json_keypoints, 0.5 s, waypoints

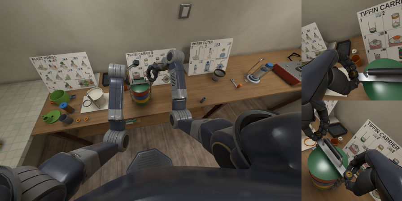R 583 -121 243, -10 20 -97, 91 42 -1, 22, tips 14 29 123, 23 66 125, 6 65 124, -9 40 63, -21 39 57. L 589 42 243, 8 -20 -98, -92 -38 0, 21, tips 16 -30 123, 23 -66 125, 6 -66 124, -9 -40 63, -21 -39 57. Base. Camera 103 -17 744, 52 -11 -84, -21 -98 0
{"right": {"points": [595.2, -144.6, 359.5, 564.1, -129.2, 242.7, 602.0, -111.8, 242.4], "thumb": [14.0, 28.7, 123.4], "index": [23.3, 66.1, 124.9], "middle": [6.4, 64.7, 123.6], "ring": [-9.4, 40.1, 63.2], "little": [-20.9, 39.3, 57.0]}, "left": {"points": [579.1, 66.1, 360.6, 569.8, 33.8, 243.5, 607.8, 49.5, 243.4], "thumb": [16.0, -30.1, 123.2], "index": [23.4, -66.3, 124.7], "middle": [6.2, -66.4, 123.8], "ring": [-9.4, -40.0, 63.0], "little": [-21.1, -39.3, 57.0]}, "base": [0.0, 0.0, 0.000]}

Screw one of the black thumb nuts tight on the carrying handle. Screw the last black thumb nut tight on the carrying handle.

{"right": {"points": [568.4, -142.3, 359.9, 570.3, -112.2, 243.0, 592.8, -126.4, 242.7], "thumb": [16.5, 37.7, 121.5], "index": [23.1, 61.3, 124.0], "middle": [6.4, 64.5, 124.0], "ring": [-10.0, 41.3, 58.2], "little": [-20.9, 40.1, 53.3]}, "left": {"points": [604.7, 65.1, 361.5, 578.5, 50.2, 244.6, 600.5, 35.3, 244.6], "thumb": [15.4, -42.5, 120.1], "index": [22.8, -57.2, 123.1], "middle": [6.1, -59.4, 122.5], "ring": [-10.4, -40.0, 59.1], "little": [-20.7, -39.9, 53.0]}, "base": [0.0, 0.3, 0.000]}
